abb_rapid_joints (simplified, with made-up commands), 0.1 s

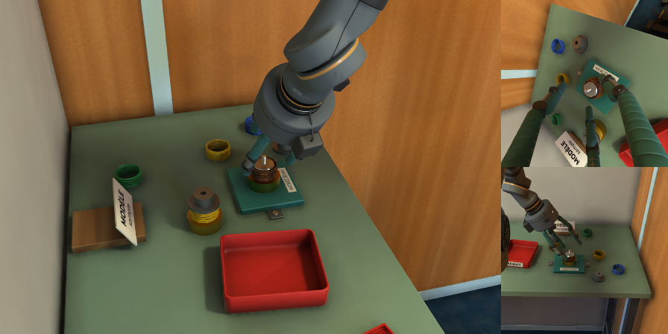R joints 59 -60 59 95 -73 46 -26, 561 -293 82, 7 -56 -83, -92 29 -27, 75. Torso joints 883. Camera 761 395 580, -20 -78 -59, -97 25 0
MoveAbsJ [58.7,-59.5,58.8,94.8,-72.8,46.3,-26.5], v10, fine, tool0;
g_MoveTo 75.3;
Set_torso [883.2];

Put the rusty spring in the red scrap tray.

MoveAbsJ [59.7,-58.9,61.7,93.0,-74.6,44.5,-25.0], v200, fine, tool0;
